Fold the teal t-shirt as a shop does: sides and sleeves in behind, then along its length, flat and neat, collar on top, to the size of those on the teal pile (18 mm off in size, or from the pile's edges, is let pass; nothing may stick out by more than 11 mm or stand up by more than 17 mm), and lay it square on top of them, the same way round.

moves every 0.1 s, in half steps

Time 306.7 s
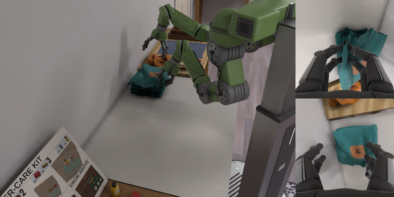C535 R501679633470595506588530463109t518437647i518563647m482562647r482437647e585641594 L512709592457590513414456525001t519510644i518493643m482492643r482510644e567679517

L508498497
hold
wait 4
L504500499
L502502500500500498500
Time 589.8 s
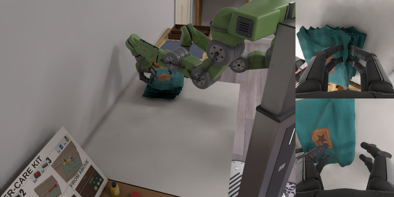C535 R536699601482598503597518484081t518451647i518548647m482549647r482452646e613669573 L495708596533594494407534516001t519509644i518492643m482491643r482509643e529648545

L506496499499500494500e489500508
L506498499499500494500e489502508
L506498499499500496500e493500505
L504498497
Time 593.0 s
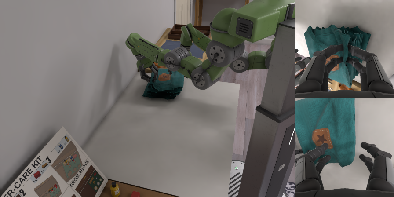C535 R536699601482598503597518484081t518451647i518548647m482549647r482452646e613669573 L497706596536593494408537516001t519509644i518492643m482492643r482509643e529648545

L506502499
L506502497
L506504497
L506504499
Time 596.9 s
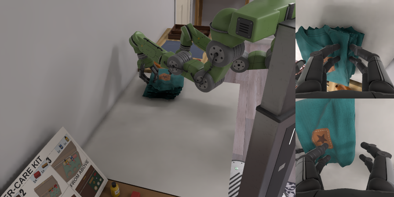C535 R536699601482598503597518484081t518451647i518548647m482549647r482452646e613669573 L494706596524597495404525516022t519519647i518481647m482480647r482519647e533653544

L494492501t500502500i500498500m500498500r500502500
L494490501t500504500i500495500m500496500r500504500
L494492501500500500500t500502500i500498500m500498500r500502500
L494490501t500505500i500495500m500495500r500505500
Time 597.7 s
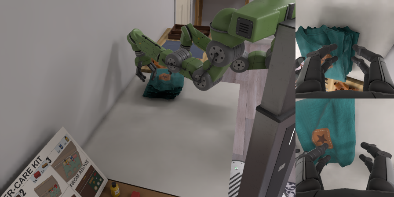C535 R536699601482598503597518484081t518451647i518548647m482549647r482452646e613669573 L491703597522597496404522516039t519528647i518473647m482473647r482527647e531650545

L498486500502500510500t500501500i500498500m500498500r500502500
L498486500502500510500t500505500i500495500m500495500r500505500
L498486498502500510500t500501500i500498500m500498500r500502500e508498497
Re500500502 L501488496501500508500t500507500i500493500m500493500r500507500e509494495
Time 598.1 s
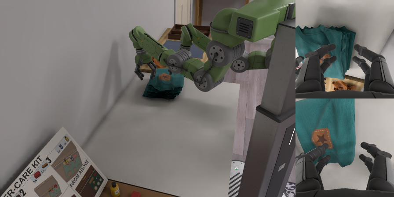C535 R536699601482598503597518484081t518451647i518548647m482549647r482452646e613669573 L489700597515599497402515516046t519531647i518469647m482469647r482531647e533651544

Re498504502 L503486493501500508500t500507500i500493500m500493500r500507500e511494492
Re496506503 L507488493502500510500e515498492
L507484493502500510500
L507484491502500510500
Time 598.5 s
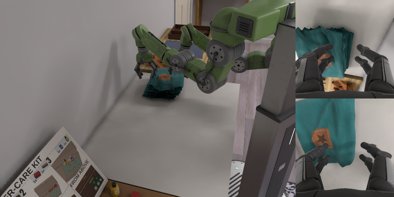C535 R536699601482598503597518484081t518451647i518548647m482549647r482452646e613670574 L490697596508600498402508517059t519538647i518463647m482463647r482537647e536650541

L507484491502500510500
L507484493502500510500
L505486493501500508500
hold
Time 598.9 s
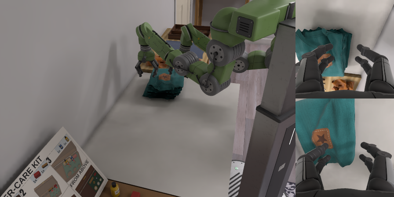C535 R536699601482598503597518484081t518451647i518548647m482549647r482452646e613670574 L490694594501600499401501517060t519538647i518462647m482462647r482538647e540652539

hold
hold
hold
L508498499t500497500i500503500m500503500r500497500
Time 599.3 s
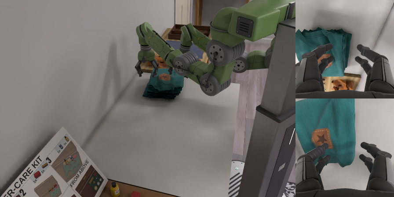C535 R536699601482598503597518484081t518451647i518548647m482549647r482452646e613670574 L490694594500600499401501517060t519538647i518462647m482462647r482538647e540652539

L514500498t500491500i500509500m500509500r500491500
L516502498t500488500i500512500m500512500r500488500
L516502500t500487500i500512500m500513500r500488500
L518504499t500487500i500513500m500513500r500487500
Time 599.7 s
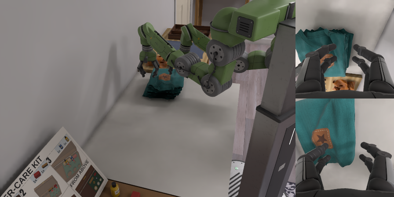C535 R536699601482598503597518484081t518451647i518548647m482549647r482452646e613670574 L493695594500600499401500517038t519527647i518473647m482473647r482527647e541653538

L520506499t500488500i500513500m500513500r500487500
L518504499500502502500t500491497i500514496m500514496r500486496
L518504497t500498499i500502499m500503499r500498499
L516506498t500496499i500506498m500506498r500494498
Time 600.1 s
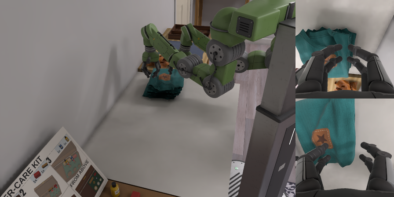C535 R536699601482598503597518484081t518451647i518548647m482549647r482452646e613670574 L496696594499600499402500518012t519515645i518487645m482487645r482513645e544654537

L512508500t500486495i500519492m500519492r500481492
L510506500t500501501i500499501m500499501r500501501
L510506500t500497499i500505499m500505499r500495499
L508506501t500506503i500491504m500492504r500508504
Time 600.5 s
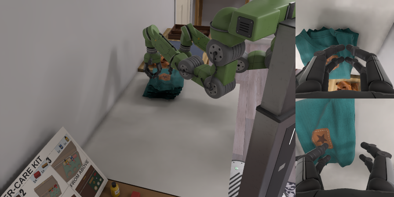C535 R536699601482598503597518484081t518451647i518548647m482549647r482452646e613670574 L498698594500600499402500518004t519511645i518491644m482491645r482509644e545656536

L508508501m500494502
L508508499
L506506499
L504506499t500501500r500501500
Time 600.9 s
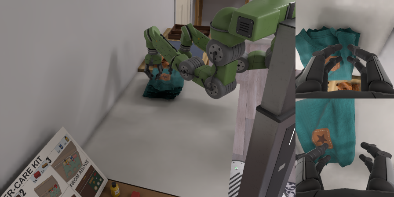C535 R536699601482598503597518484081t518451647i518548647m482549647r482452646e613670574 L499700594500600499402500518012t519514647i518486646m482486647r482514647e546657536

L504506499
L504506499
L504504499
L502504500
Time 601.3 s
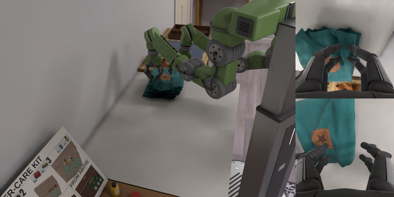C535 R536699601482598503597518484081t518451647i518548647m482549647r482452646e613670574 L500702594500600499402500517012t519514646i518486646m482485647r482514647e546658536

L502506500
L500506500
L500508500
L498508500
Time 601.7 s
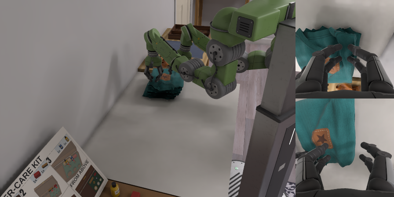C535 R536699601482598503597518484081t518451647i518548647m482549647r482452646e613670574 L499704595500600499402500518012t519514646i518486646m482485647r482514647e546659536

L498506498
L498506498502500500500
L496506501
L496506501
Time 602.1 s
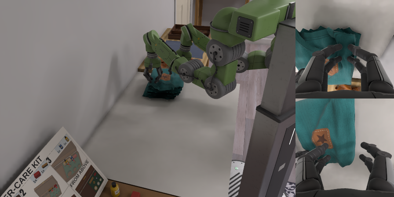C535 R536699601482598503597518484081t518451647i518548647m482549647r482452646e613670574 L498705595500600500402500518012t519514646i518486646m482485647r482514647e545660536

L496504501
L496504501
L496502501
L498502500
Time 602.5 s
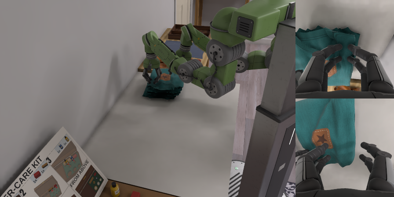C535 R536699601482598503597518484081t518451647i518548647m482549647r482452646e613670574 L497707595500600500402500518012t519514646i518486646m482485647r482514647e545660536

L500502500
L500502500
L502504498
L502504498
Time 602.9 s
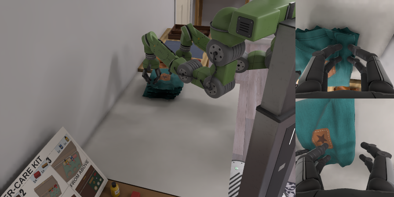C535 R536699601482598503597518484081t518451647i518548647m482549647r482452646e613670574 L496707595500600500402500518012t519514646i518486646m482485647r482514647e544661537

L502504500
L502502500
L504502499
hold
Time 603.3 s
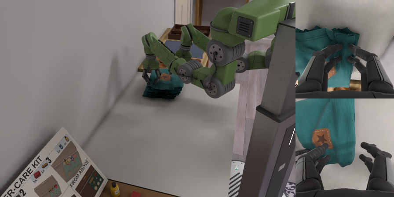C535 R536699601482598503597518484081t518451647i518548647m482549647r482452646e613670574 L496708595500600500402500517012t519514646i518486646m482485647r482514646e544661537

hold
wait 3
L502502498
L500504498
L500506500
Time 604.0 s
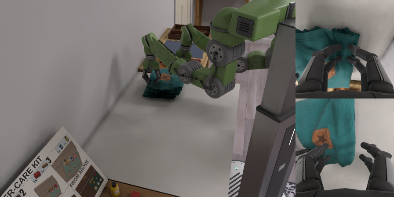C535 R536699601482598503597518484081t518451647i518548647m482549647r482452646e613670574 L496709595500600500402500518012t519514646i518486646m482485646r482514646e544662536

L500506500
L500508500t499501501r500501501
L500510500
L500510498
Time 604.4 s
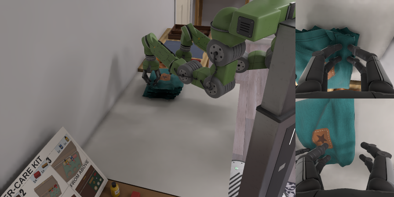C535 R537698600482598503597518484081t518451647i518548647m482549647r482452646e613670574 L496709595500600500402500518012t518514647i518486646m482485646r482514646e544662537

Lm500501500r500502501
Lt500502501i500500501
L502500500
Lt501502501r500503501
hold
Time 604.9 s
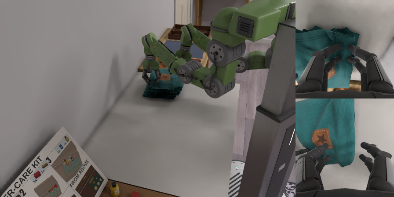C535 R536699601482598503597518484081t518451647i518548647m482549647r482452646e613670574 L496709595500600500402500518013t518514647i518486647m482485647r482514646e544662537

hold
Lr500503501
Lt500501500
hold
L502500498
L502494498t500501500
L502490500i500500499
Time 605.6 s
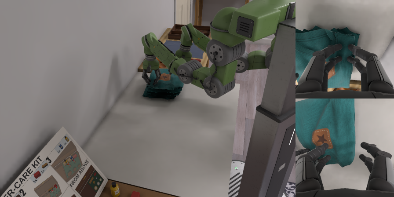C535 R536699601482598503597518484081t518451647i518548647m482549647r482452646e613670574 L496708595500600500402500518013t518515647i518486647m482486646r482515647e544661537

L502488500
L502484500
L502480500t500499499r500501500
L502478500r500499499
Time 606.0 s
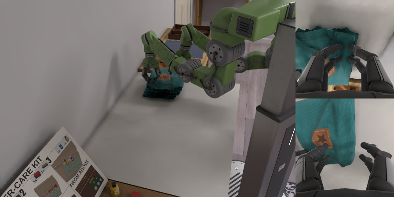C535 R536699601482598503597518484081t518451647i518548647m482549647r482452646e613670574 L496706595500600500402500518013t518515647i518486646m482486646r482516647e544660537

L502478500t500502500i500497500m500497500r500501499
L502480498
L504480497t500504500i500495500m500495500r500504500
L502478498t500503500
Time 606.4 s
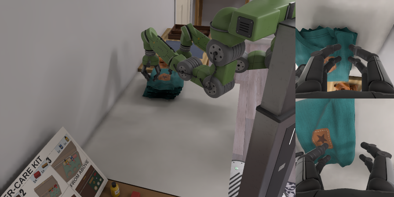C535 R536699601482598503597518484081t518451647i518548647m482549647r482452646e613670574 L496701595500600500402500518018t518517647i518483646m482483646r482517646e544657537

L501478496t500504500i500496500m500496500r500504500
L501480496t500504500i500496500m500496500r500504500
L501482494t500504500i500496500m500496500r500504500
L499482494t500505500i500495500m500495500r500505500
